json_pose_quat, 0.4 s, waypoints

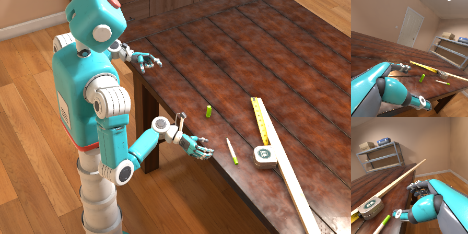R 303 -248 110, 89 -29 -34, -28 -96 9, 44, tips 10 7 83, 14 60 84, 3 62 83, -8 62 80, -18 63 70. L 319 144 149, 0 -97 -25, -100 1 -3, 62, tips 10 4 82, 16 -66 83, 4 -68 83, -7 -26 44, -14 -25 40. Camera -323 -1016 1199, 39 60 -70, 85 -53 2
{"right": {"position": [0.303, -0.248, 0.110], "rotation": [0.117, 0.815, -0.090, 0.561], "gripper": 0.044, "thumb": [0.010, 0.007, 0.083], "index": [0.014, 0.060, 0.084], "middle": [0.003, 0.062, 0.083], "ring": [-0.008, 0.062, 0.080], "little": [-0.018, 0.063, 0.070]}, "left": {"position": [0.319, 0.144, 0.149], "rotation": [0.429, 0.548, -0.568, 0.440], "gripper": 0.062, "thumb": [0.010, 0.004, 0.082], "index": [0.016, -0.066, 0.083], "middle": [0.004, -0.068, 0.083], "ring": [-0.007, -0.026, 0.044], "little": [-0.014, -0.025, 0.040]}}

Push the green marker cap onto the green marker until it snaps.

{"right": {"position": [0.336, -0.246, 0.105], "rotation": [0.123, 0.767, 0.045, 0.628], "gripper": 0.042, "thumb": [0.010, 0.005, 0.082], "index": [0.014, 0.058, 0.083], "middle": [0.003, 0.057, 0.083], "ring": [-0.008, 0.056, 0.080], "little": [-0.018, 0.058, 0.072]}, "left": {"position": [0.338, 0.115, 0.138], "rotation": [0.348, 0.566, -0.626, 0.408], "gripper": 0.035, "thumb": [0.010, -0.010, 0.083], "index": [0.015, -0.059, 0.084], "middle": [0.004, -0.058, 0.083], "ring": [-0.007, -0.026, 0.042], "little": [-0.013, -0.026, 0.039]}}
